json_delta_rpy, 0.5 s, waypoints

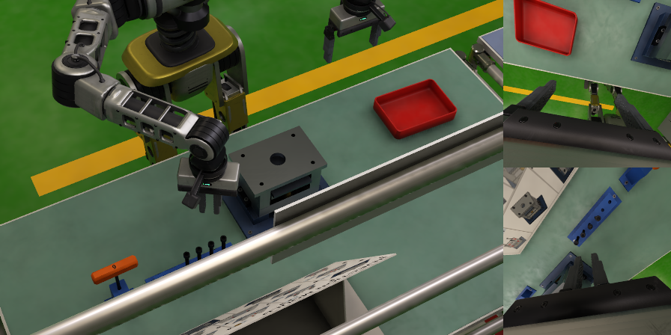R 544 -264 1104, 0 0 -100, -64 -77 0, 17. L 370 221 1134, 0 0 -100, -11 -99 0, 110. Base. Camera 1295 -699 2374, -49 35 -80, 56 83 2

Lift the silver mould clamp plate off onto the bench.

{"right": {"position": {"x": -27.4, "y": 102.7, "z": 0.0}, "rotation": {"roll": 0.3, "pitch": 0.4, "yaw": 53.6}, "grip": 0.10}, "left": {"position": {"x": 0.3, "y": 0.3, "z": 0.9}}}
